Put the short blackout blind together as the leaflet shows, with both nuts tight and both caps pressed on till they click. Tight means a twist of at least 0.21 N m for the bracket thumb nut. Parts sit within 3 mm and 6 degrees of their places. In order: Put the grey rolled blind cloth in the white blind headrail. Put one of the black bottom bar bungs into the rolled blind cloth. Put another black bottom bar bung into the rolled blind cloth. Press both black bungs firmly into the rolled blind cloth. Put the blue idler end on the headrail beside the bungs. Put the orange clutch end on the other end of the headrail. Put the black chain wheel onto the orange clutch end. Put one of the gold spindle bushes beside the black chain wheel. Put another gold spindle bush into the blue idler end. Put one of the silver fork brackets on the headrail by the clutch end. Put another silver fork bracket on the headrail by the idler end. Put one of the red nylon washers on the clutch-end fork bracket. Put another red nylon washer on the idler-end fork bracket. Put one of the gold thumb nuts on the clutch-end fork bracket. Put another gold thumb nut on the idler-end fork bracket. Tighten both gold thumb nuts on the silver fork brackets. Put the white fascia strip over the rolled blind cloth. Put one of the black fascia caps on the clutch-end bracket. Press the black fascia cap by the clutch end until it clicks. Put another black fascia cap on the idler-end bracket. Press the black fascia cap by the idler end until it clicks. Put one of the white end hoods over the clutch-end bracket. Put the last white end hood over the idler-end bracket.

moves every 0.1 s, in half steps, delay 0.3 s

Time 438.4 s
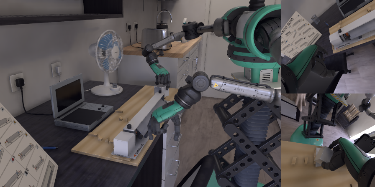C519 R528604568502600499572498431035t515512624i515577625m506545562r490543556l478541551e575531626 L515599421501600500600500490044t515494625i514414626m507456574r490460566l479461559e622559402

R500500492500462500500
R501500494500468502500
R501500494500476500500
R500498498500488500500
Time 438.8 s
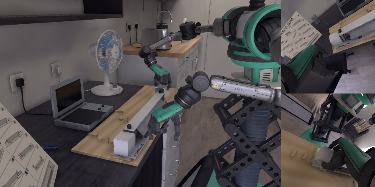C519 R528604566502600499589498454034t514512624i515577625m506545562r490543556l478541551e569531619 L515599421501600500600500490044t515494625i514414626m507456574r490460566l479461559e622559402

hold
hold
hold
hold
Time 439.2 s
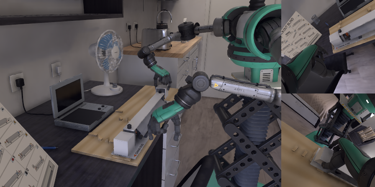C519 R528604565502600499595498467034t514512624i515577625m506545562r490543556l478541551e566531616 L515599421501600500600500490044t515494625i514414626m507456574r490460566l479461559e622559402

R502508498503500504500
R504516497505502505500
R504526497506502507500
R502530498505502505500e497502496
R499528496503500504500
R499522496
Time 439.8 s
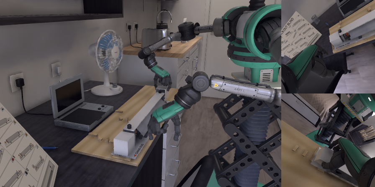C519 R528605565500600501594500467034t514512624i515577625m506545562r490543556l478541551e567532616 L515599421501600500600500490044t515494625i514414626m507456574r490460566l479461559e622559402

R499512496
R500508498
hold
hold
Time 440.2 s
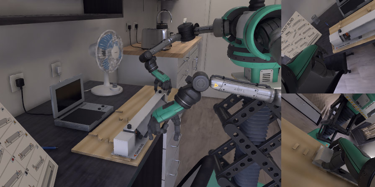C519 R528611564497600503594504466035t514511624i515577625m506545562r490543556l478541551e566533615 L515599421501600500600500490044t515494625i514414626m507456574r490460566l479461559e622559402

R502506498
hold
hold
R502498500i501490499
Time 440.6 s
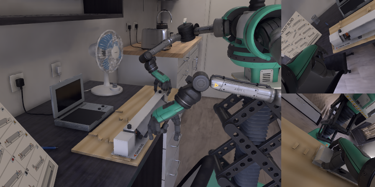C519 R528611564497600503594504466035t515511624i515576625m506545562r490543556l478541551e566533615 L515599421500600500600500490044t515494625i514414626m507456574r490460566l479461559e622559402

R502490502
R503476504
R503464505
R503464505
R503474505
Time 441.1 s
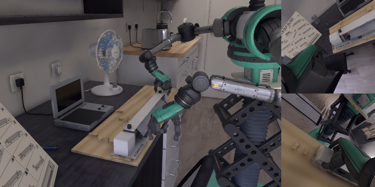C519 R528610564497600503594504466035t514512624i515577625m506545562r490543556l478541551e566533615 L515599421501600500600500490044t515494625i514414626m507456574r490460566l479461559e622559402

R500486502
hold
R500498500
hold
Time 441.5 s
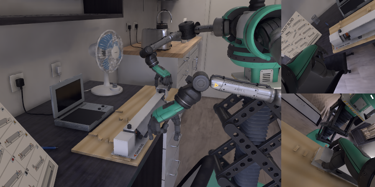C519 R529604565497600503594504466035t514512624i515577625m506545562r490543556l478541551e567530617 L515599421500600500600500490044t515494625i514414626m507456574r490460566l479461559e622559402

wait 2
R500508500
R498516500498502500500
R498524498
R498528498498502500500
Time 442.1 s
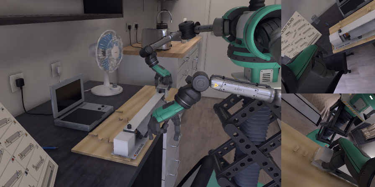C519 R529604565497600503594504466035t514512624i515577625m506545562r490543556l478541551e567530618 L515599421500600500600500490044t515494625i514414626m507456574r490460566l479461559e622559402

R500526498e496508493
R500522498e496504493
R500514498
R501508496
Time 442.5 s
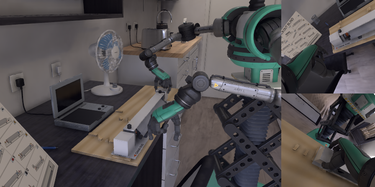C519 R528609565497600502594503465035t514512624i515577625m506545562r490543556l478541551e567532617 L515599421501600500600500490044t515494625i514414626m507456574r490460566l479461559e622559402

hold
hold
hold
hold
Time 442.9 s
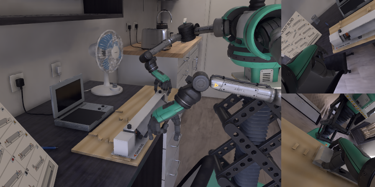C519 R528611564497600502594503465035t514512624i515577625m506545562r490543556l478541551e566533616 L515599421500600500600500490044t515494625i514414626m507456574r490460566l479461559e622559402

hold
hold
Rt501510499i501491499
Rt500503500i500497500
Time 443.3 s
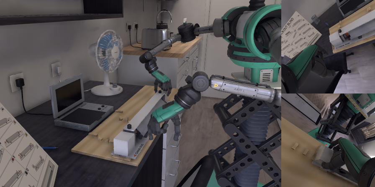C519 R528612564497600502594503465035t514512624i515577625m506545562r490543556l478541551e566533616 L515599421501600500600500490044t515494625i514414626m507456574r490460566l479461559e622559402

Rt500499500i500501500
R500500500t500499500i500501500
Rt500498500i500502500
Rt500498500i500502500
Rt500495500i500507500m500499502r500499501l500499501
Rm500499506r500499502l500499504
Rt501498500m500500507r500498506l500499503
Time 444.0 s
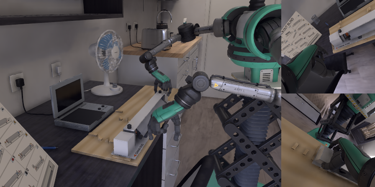C519 R528612564497600502594503465038t514509624i515580625m506545562r490543556l478541551e566533615 L515599421501600500600500490044t515494625i514414626m507456574r490460566l479461559e622559402

Rm500500506r500499504l501499506
R500498500m500500506r500497504 L500498500
R500490500m500499505r500498503l501499504 L502486500
R500478500r500499503 L506470499
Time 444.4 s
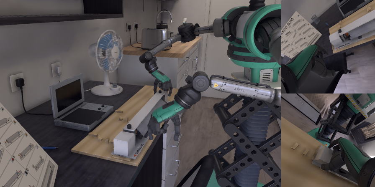C519 R528612564497600502594503465045t515506624i515586625m506544568r490541560l478540554e566533615 L515599421501600500600500490044t515494625i514414626m507456574r490460566l479461559e622559402

R500462500 L524458499
R502448502r500500502 L542454497
R504432501r500501502 L548464496
R508426498e508464517 L542476495
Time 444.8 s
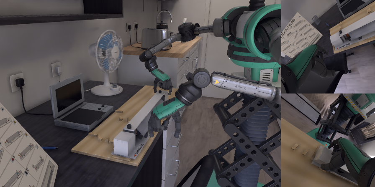C519 R528609564497600501594504465044t515506624i515586625m506543574r490539564l479539559e567532616 L516595421500600500600500490044t515494625i514414626m507456574r490460566l479461559e622558402

R524434497e513466522 L524490499
R542446495500500498500e520474528 L508496500
R546462496
R540478498 L500500500
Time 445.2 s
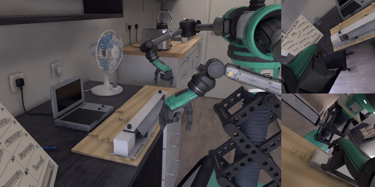C519 R529595564496600501594504465044t515506624i515586625m506543574r490540566l479539559e568527619 L525589420500600500600500490044t515494625i514414626m507456574r490460566l479461559e629560404

R524490499
hold
hold
hold
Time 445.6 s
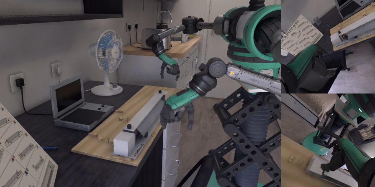C519 R538588564497600501594503465044t515506624i515586625m506543574r490540566l479539559e572523625 L525589420500600500600500490044t515494625i514414626m507456574r490460566l479461559e630560404

hold
R500498500
hold
hold
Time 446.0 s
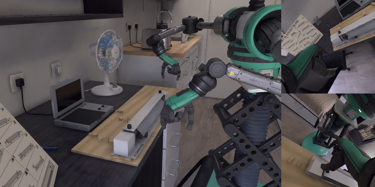C519 R538588564497600501594503465044t515506624i515586625m506543574r490540566l479539559e573523625 L525589420501600500600500490044t515494625i514414626m507456574r490460566l479461559e630560404

hold
hold
hold
hold
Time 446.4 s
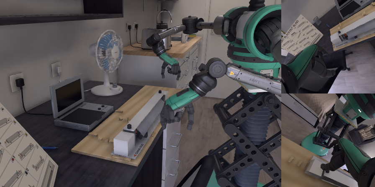C519 R538588564497600501594503465044t515506624i515586625m506543574r490540566l479539559e573523625 L525589420500600500600500490044t515494625i514414626m507456574r490460566l479461559e630560404

hold
hold
hold
hold
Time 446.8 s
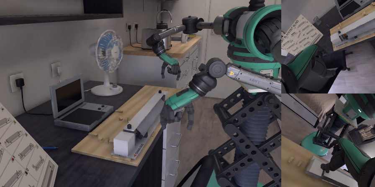C519 R538588564497600501594503465044t515506624i515586625m506543574r490540566l479539559e573523625 L525589420500600500600500490044t515494625i514414626m507456574r490460566l479461559e630560404

done
